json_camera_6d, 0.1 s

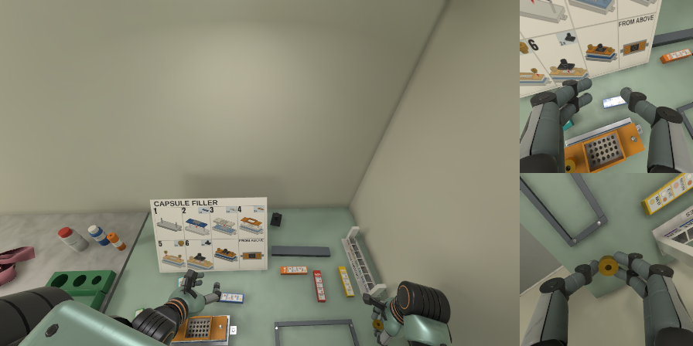R 349 450 594, 0 73 68, 49 -60 64, 17, tips 0 -17 145, 12 18 146, -12 16 146. L -159 336 614, 22 10 97, 95 21 -24, 38, tips 0 28 145, 12 -28 147, -12 -27 146. Base. Camera 823, 0 -74 -67
{"right": {"position": [0.349, 0.450, 0.594], "rotation": [-0.873, -0.330, 0.359, 0.487, -0.596, 0.638], "gripper": 0.017, "thumb": [0.000, -0.017, 0.145], "index": [0.012, 0.018, 0.146], "middle": [-0.012, 0.016, 0.146]}, "left": {"position": [-0.159, 0.336, 0.614], "rotation": [0.232, -0.971, 0.051, 0.948, 0.214, -0.236], "gripper": 0.038, "thumb": [0.000, 0.028, 0.145], "index": [0.012, -0.028, 0.147], "middle": [-0.012, -0.027, 0.146]}, "base": [0.000, 0.000, 0.000]}

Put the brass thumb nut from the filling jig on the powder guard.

{"right": {"position": [0.342, 0.447, 0.584], "rotation": [-0.942, -0.234, 0.242, 0.337, -0.639, 0.691], "gripper": 0.002, "thumb": [0.000, -0.003, 0.139], "index": [0.012, 0.006, 0.142], "middle": [-0.012, 0.006, 0.142]}, "left": {"position": [-0.159, 0.336, 0.614], "rotation": [0.232, -0.971, 0.050, 0.948, 0.215, -0.235], "gripper": 0.038, "thumb": [0.000, 0.028, 0.145], "index": [0.012, -0.028, 0.146], "middle": [-0.012, -0.027, 0.147]}, "base": [0.000, 0.000, 0.000]}
